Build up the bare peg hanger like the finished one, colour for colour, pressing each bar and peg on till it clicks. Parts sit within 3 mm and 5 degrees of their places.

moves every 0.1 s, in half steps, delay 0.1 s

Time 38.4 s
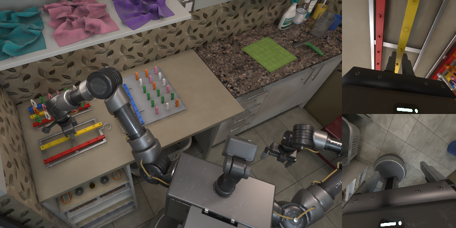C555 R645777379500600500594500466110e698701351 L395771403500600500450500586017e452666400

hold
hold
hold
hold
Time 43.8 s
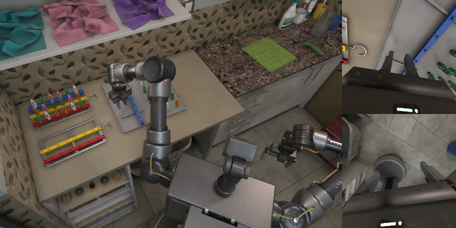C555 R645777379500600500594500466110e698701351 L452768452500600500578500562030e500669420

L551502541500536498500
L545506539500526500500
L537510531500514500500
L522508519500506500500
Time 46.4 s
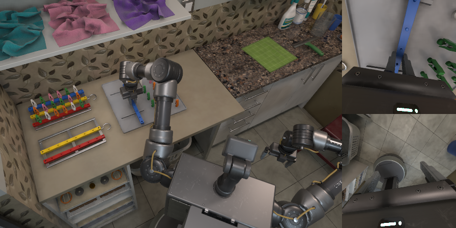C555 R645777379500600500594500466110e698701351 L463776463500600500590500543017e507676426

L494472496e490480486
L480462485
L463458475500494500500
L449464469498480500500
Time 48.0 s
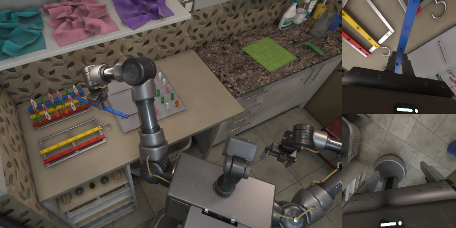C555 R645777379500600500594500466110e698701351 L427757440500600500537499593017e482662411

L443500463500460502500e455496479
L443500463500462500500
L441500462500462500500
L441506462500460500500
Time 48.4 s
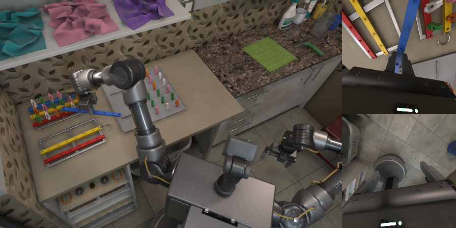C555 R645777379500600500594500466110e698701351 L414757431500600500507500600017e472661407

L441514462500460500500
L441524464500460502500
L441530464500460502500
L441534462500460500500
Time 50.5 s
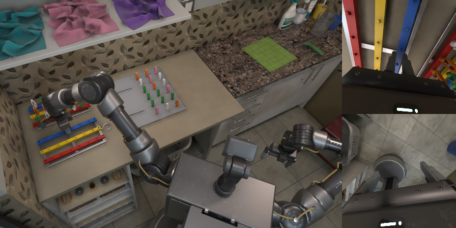C555 R645777379500600500594500466110e698701351 L386775414500600500449500586017e444672399

L500516500
L500518500
L500522500
L500532500
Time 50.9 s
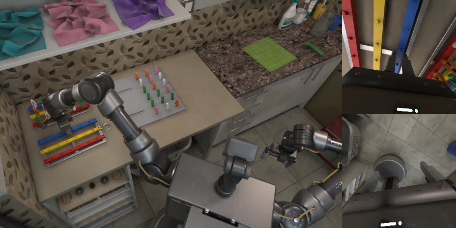C555 R645777379500600500594500466110e698701351 L386776413500600500449500586017e443673400

L500534500
L500530500
L500514500
L500500500
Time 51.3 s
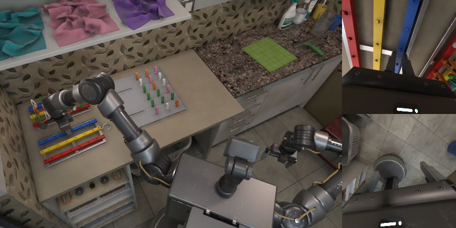C555 R645778379500600500594500466110e698701351 L386776413499600501449499586017e443674400

L500496500
hold
hold
hold
L502498500
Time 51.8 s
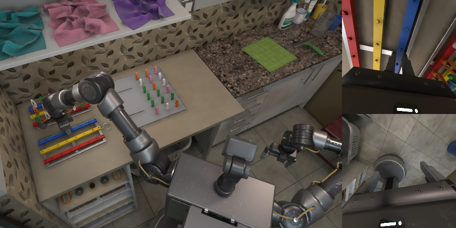C555 R644777379500600500594500466110e698701351 L386776413500600500449499586017e444673400

L502500500500500500513
hold
hold
hold
L500496500
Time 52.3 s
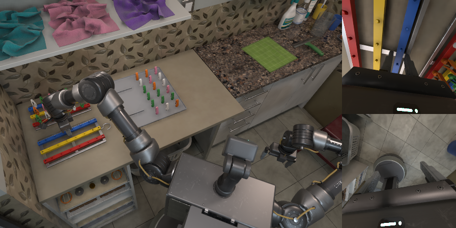C555 R645777379500600500594500466110e698701351 L386776414500600500449499586030e444673400

L502476500
L508456502500502500500e514474484
L528456511500506500500
L551468521500510500500
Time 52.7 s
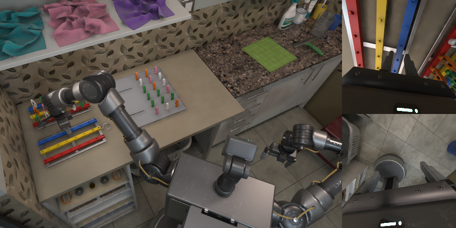C555 R644777379500600500594500466110e698701351 L387772414500600500449500586030e445671399

L571484532498522500500
L581492538498532500500
L585494536500540498500
L585494536500540498500
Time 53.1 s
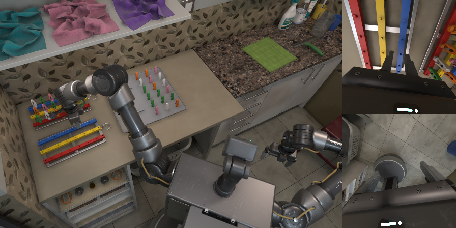C555 R645777379500600500594500466110e698701351 L399768420499600500462500592030e456666403

L585492534500540500500e567484522
L585494536500540500500
L585494536500540500500
L583494536500540498500
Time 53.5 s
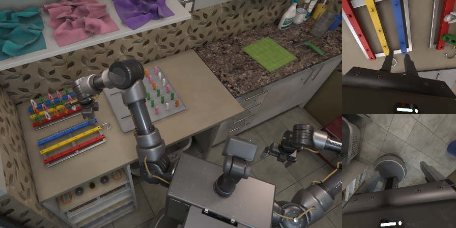C555 R645777379500600500594500466110e698701351 L419767428499600500493500600030e471663408

L583492536500540498500
L583492536500540500500
L585494538500540500500e568494508
L585494536500540500500
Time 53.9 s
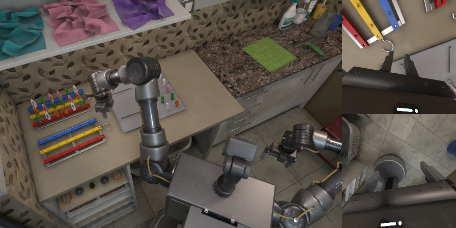C555 R644777379500600500594500466110e698701351 L435765436499600500521500598030e486662412

L583494536500540498500
L581494534500540498500
L583494536500540498500
L585492538500540500500
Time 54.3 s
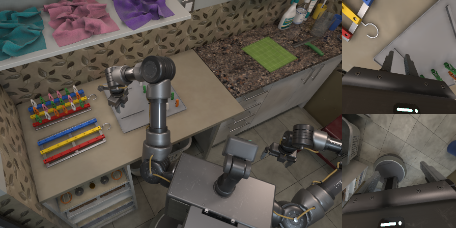C555 R645777379500600500594500466110e698701351 L450764442500600500544500590030e499661413

L585492536500540500500e558502494
L583494536500540500500e552502491
L583494536500540498500
L583494536500540500500
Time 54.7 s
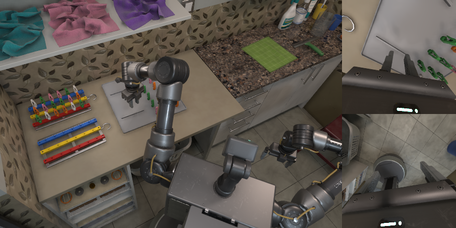C555 R645777379500600500594500466110e698701351 L469763451500600500570500571030e511662413

L583494536500540500500
L581494536500538500500
L569500530500528498500
L553506523500516498500
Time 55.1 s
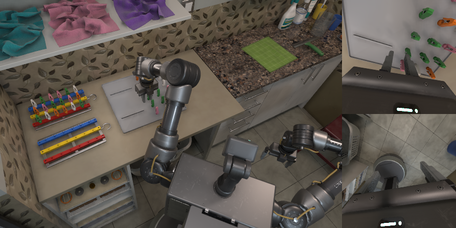C555 R645777379500600500594500466110e698701351 L486762458499600500587501550030e522664412

L530508513502506498500
L510502506502502500500
L500500500
hold
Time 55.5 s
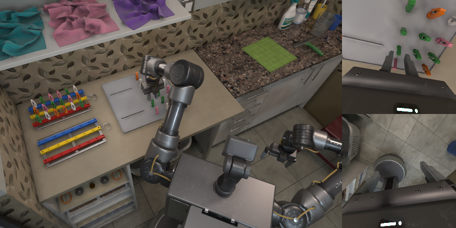C555 R645777379500600500594500466110e698701351 L491763461500600500589500546030e526666412

hold
hold
L500534500
L500562498e515542534
L498566498e517546536
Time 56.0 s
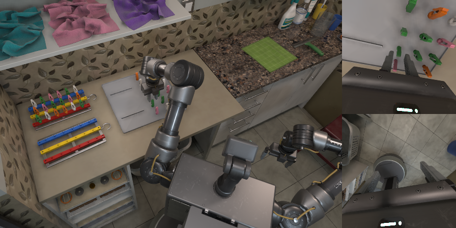C555 R645777379500600500594500466110e698701351 L491767461500600500589500546030e526667413

L498544502
L500522500
L500510498
hold
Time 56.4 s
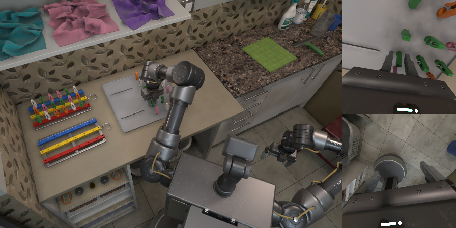C555 R645777379500600500594500466110e698701351 L491775461500600500589500546030e528674419

hold
L500500500500500500470
hold
hold
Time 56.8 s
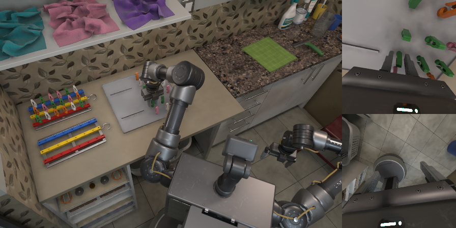C555 R645777379500600500594500466110e698701351 L491775461500600500589500546030e528674419

hold
hold
hold
L500498500
L500490500
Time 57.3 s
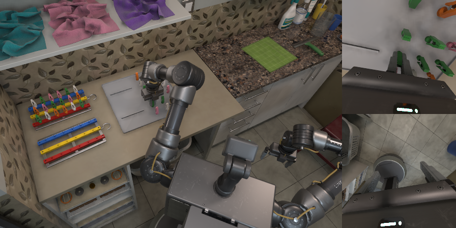C555 R645777379500600500594500466110e698701351 L491775461500600500589500546011e528674419

L498480498
L486472490
L471472479500498500500
L445480461500486500500
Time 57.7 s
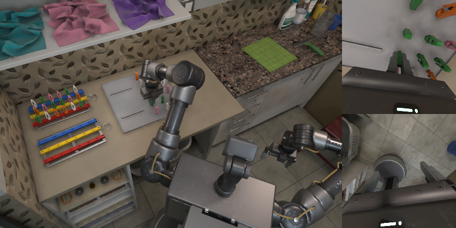C555 R645777379500600500594500466110e698701351 L489771460500600500589500546011e528672417

L425490446498474500500e460478493
L412496436498464500500
L408496434500462500500
L408494434500460500500
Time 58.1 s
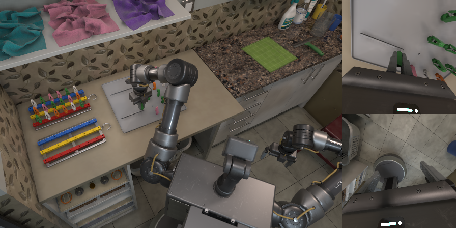C555 R645777379500600500594500466110e698701351 L474769448500600500579500562011e521667416

L410494434500460500500
L408496432498460500500e432482498
L408498434498462500500e428484496
L408496434500462502500e426486492
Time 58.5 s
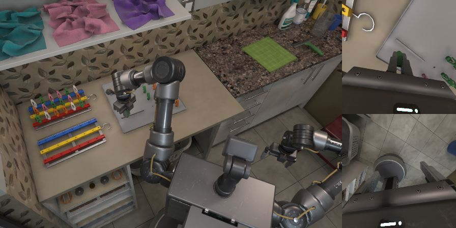C555 R645777379500600500594500466110e698701351 L456768435501600500559500581011e509664415

L408496434500460502500
L410494434500460502500
L410496434498460500500
L408496434500460500500
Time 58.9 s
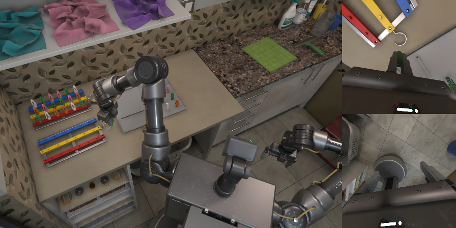C555 R645777379500600500594500466110e698701351 L438767421500600500534500594011e493662413

L408496434500462500500e415494474
L408496434500462500500e415494468
L408494434498460502500e417498466
L410494434498460502500e419504466
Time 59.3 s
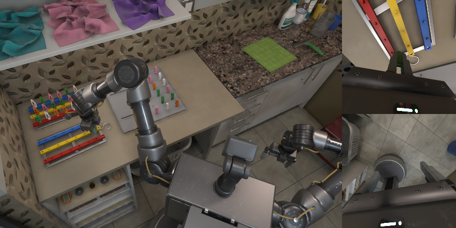C555 R645777379500600500594500466110e698701351 L419766407501600500507500600011e475661408

L408496434500460502500
L408496434500462500500
L408496434500462500500e423518462
L408496434500460500500e425526468
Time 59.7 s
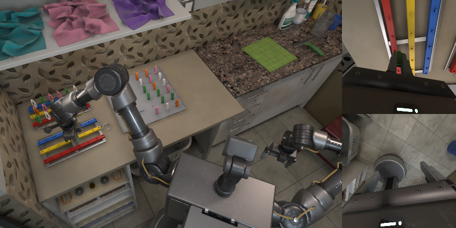C555 R645777379500600500594500466110e698701351 L401765394501600500480500598011e459662400

L410496436500460502500e427536478
L414496438500462502500e428544482
L421500442500468502500e430550484
L443510457500480500500e444550491
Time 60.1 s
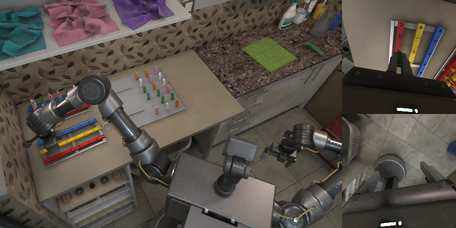C555 R645777379500600500594500466110e698701351 L383764381500600500454500589011e444668394

L465518475e460542499
L484516490
hold
hold
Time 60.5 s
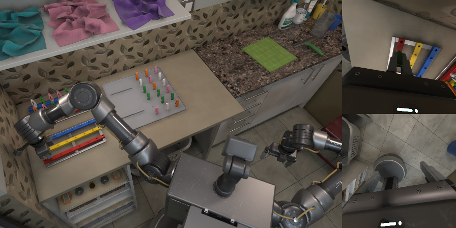C555 R644777379500600500594500466110e698701351 L376767376500600500449500586011e435677393

hold
hold
L500504500
L500508498
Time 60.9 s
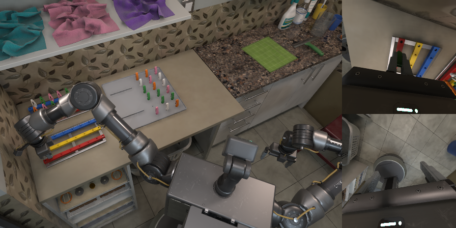C555 R645777379500600500594500466110e698701351 L377767376500600500449500586011e435677393

L502518498
L502526498
L502532500
L500538498
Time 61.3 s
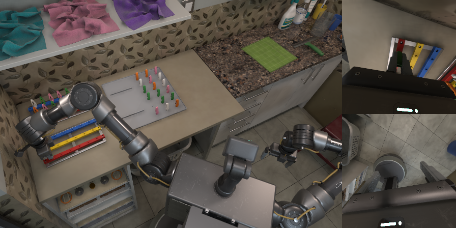C555 R645777379500600500594500466110e698701351 L377769376499600501449499586011e434678394

L500534498
L502526498
L502510498
L502496498
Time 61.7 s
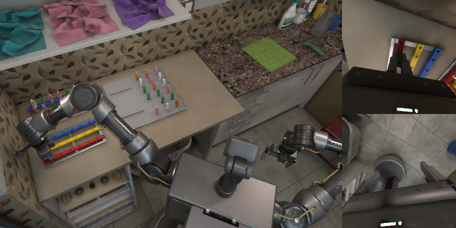C555 R645778379500600500594500466110e698701351 L377771376499600500449499586011e434679394

L502492498
hold
hold
hold
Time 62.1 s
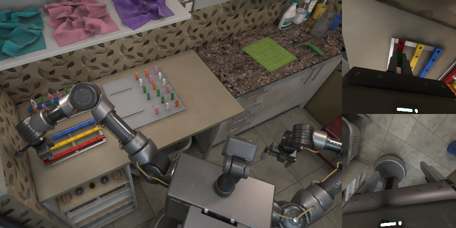C555 R644777379500600500594500466110e698701351 L377770375500600500449500586011e434678394

hold
hold
L500500500
L500502500500500500519
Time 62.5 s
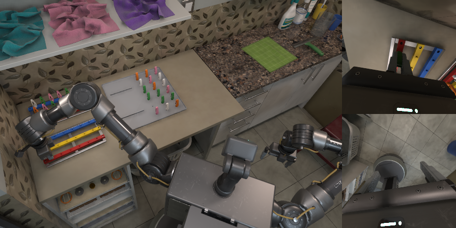C555 R644777379500600500594500466110e698701351 L377770376500600500449500586011e434678394

hold
hold
hold
L500496500
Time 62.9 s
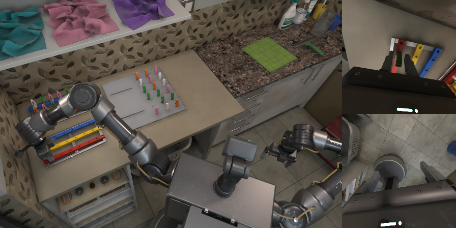C555 R645777379500600500594500466110e698701351 L377770376500600500449500586030e434679394

L500472500
L502444500
L504430502
L510434508
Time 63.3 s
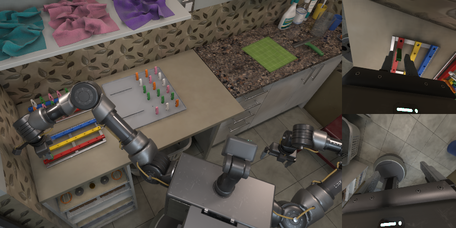C555 R644777379500600500594500466110e698701351 L377763376500600500449500586030e435676393

L527456525500504500500
L547480547500510500500
L566498568500520500500
L576502578500530500500e572494564
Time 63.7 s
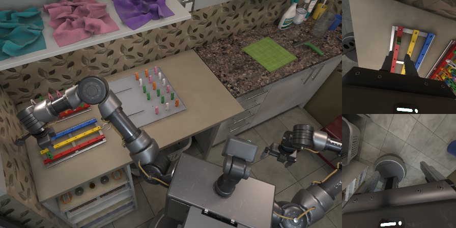C555 R644777379500600500594500466110e698701351 L382756380500600500452500588030e443670395

L582504580500534500500e578496562
L582502580500534500500e581498558
L584504580500534500500
L582504582500534498500
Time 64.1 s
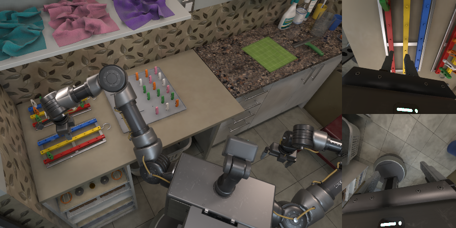C555 R645777379500600500594500466110e698701351 L399756399499600500475500597030e458670409

L582504582500536498500
L580502580500536500500
L582504578500534500500
L582504580500534498500e579504522
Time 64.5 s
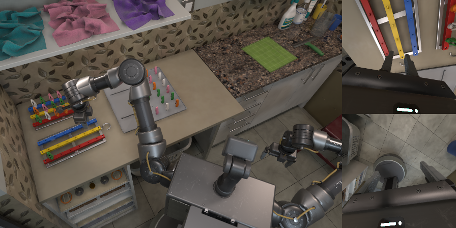C555 R644777379500600500594500466110e698701351 L415757415499600500499500600030e475671419

L582504580502534498500
L582502580502534500500
L582502580500534500500
L582504582500534500500
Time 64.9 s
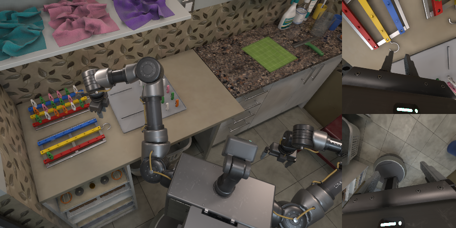C555 R644777379500600500594500466110e698701351 L432758432499600500523500597030e491673423

L580504582500534498500
L580504580500534498500e550496497
L582504580502534498500e542488489
L582502580502534500500e540496493
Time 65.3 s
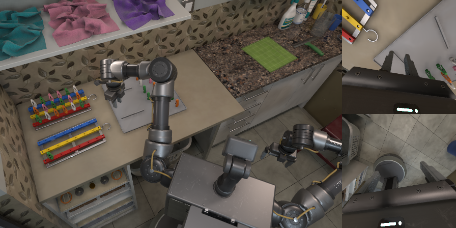C555 R645777379500600500594500466110e698701351 L448759448500600499545501589030e504675425

L582504580502536500500e538510501
L582504582500536500500e532514505
L580504582500534500500
L582504582500534500500
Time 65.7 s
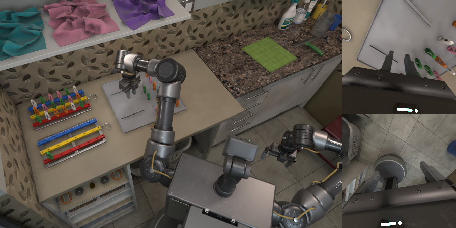C555 R645777379500600500594500466110e698701351 L463760463500600500564501577030e511676425

L582504580502534498500
L580504580502534498500
L578504578500534498500
L572506574500530500500
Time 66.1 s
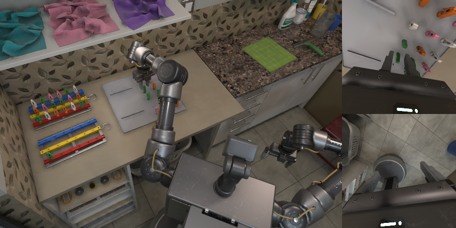C555 R645777379500600500594500466110e698701351 L481761482500600500582500557030e513680428

L558508560502522500500
L539512541502512500500
L519508521
hold
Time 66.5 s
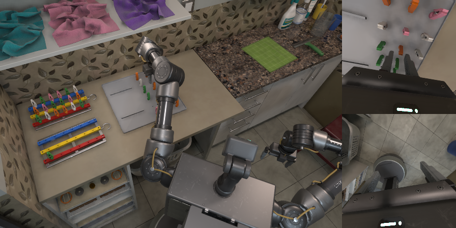C555 R645777379500600500594500466110e698701351 L492762493499600500589501546030e510686431

hold
hold
hold
L500534500
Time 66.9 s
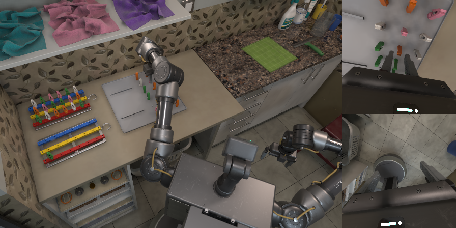C555 R645777379500600500594500466110e698701351 L492763493500600500589500546030e510687432

L500564500e520528511
L500566500
L500542500
L500520498
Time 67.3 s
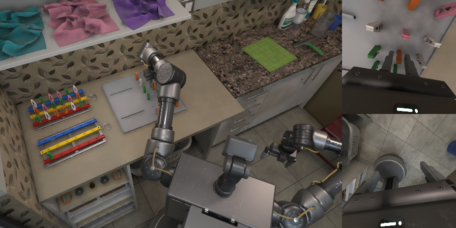C555 R645777379500600500594500466110e698701351 L492773493500600500589500546030e513691433

L500508498
hold
hold
L500500500500500500470
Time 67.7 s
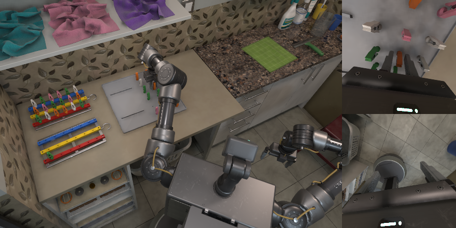C555 R645777379500600500594500466110e698701351 L492775493500600500589500546030e514693434

hold
hold
hold
hold
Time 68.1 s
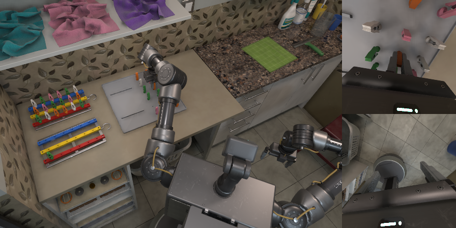C555 R645777379500600500594500466110e698701351 L492775493500600500589500546012e514693434

hold
L500498500
L500490500
L498478498
L490460492
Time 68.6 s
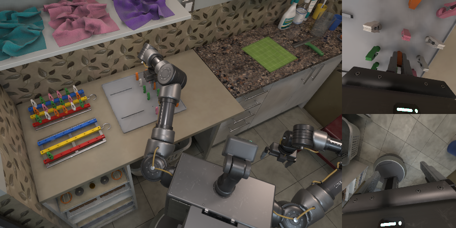C555 R645777379500600500594500466110e698701351 L492774493500600500589500546011e513693434

L478442481500498500500
L463430469500492500500
L449430457500486498500e483438468
L435450446500478500500e485440468
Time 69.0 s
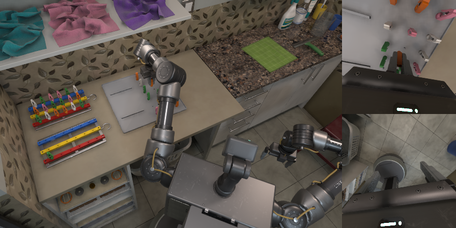C555 R645777379500600500594500466110e698701351 L487762489500600501587500549011e512686431

L428478436498472500500e491456474
L420498432498468500500e496474482
L416504430500466500500e490482488
L412504428500466502500e484484492
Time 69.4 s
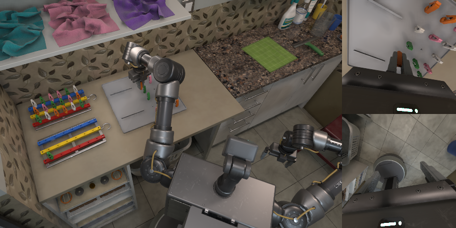C555 R645777379500600500594500466110e698701351 L472758476501600500576499565011e510676425

L410504424498466502500
L412504424498466500500
L412506426500464500500
L412506426500464500500
